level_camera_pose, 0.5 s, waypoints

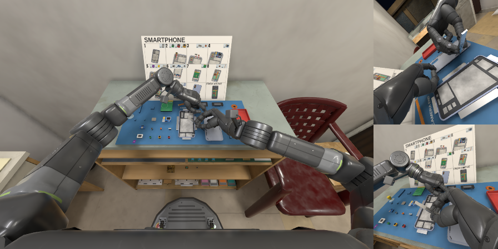R 48 424 329, -78 62 10, 10 -3 99, 3, tips 14 37 124, 23 55 125, 7 55 125, -10 43 56, -22 41 51. L 35 479 441, 16 99 -1, -98 16 8, 0, tips 32 -78 94, 29 -110 121, 5 -40 64, -10 -37 59, -22 -37 55. Base. Head 0 50. Camera 494, 0 79 61, 100 0 0
R512606332422562510510497599003t500500500i500500500m500500500r500500500l500500500 L509620360516599499402516508000t500500500i500500500m500500500r500500500l500500500 B500500500 E500500

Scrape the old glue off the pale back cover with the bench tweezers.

R512606324422562510510497599000t502516494i499493497m499492496 L509621360514599499401514509000t501501500i499507502 E499499
